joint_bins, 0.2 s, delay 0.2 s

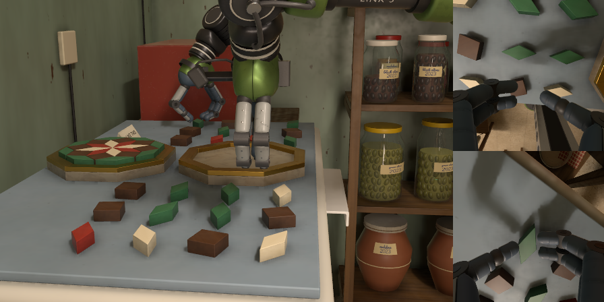R joints 20 29 42 42 -55 101, 632 -360 25, 1 0 -100, -79 -62 -1, 23, tips 0 -21 130, 12 20 130, -12 20 130. L joints 13 -3 95 39 -100 81, 437 235 85, 0 0 -100, 0 -100 0, 28, tips 0 23 129, 12 -22 131, -12 -22 131. Torso joints 816. Base. Camera 373 928 273, 14 -96 -24, -99 -14 -2

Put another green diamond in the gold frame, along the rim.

128 128 127 128 128 128 27 128 128 127 128 128 128 128 127 128 128 133 119 129 142 139 45 128 127 128 128 129 128 128 129 128 128 128 128 128
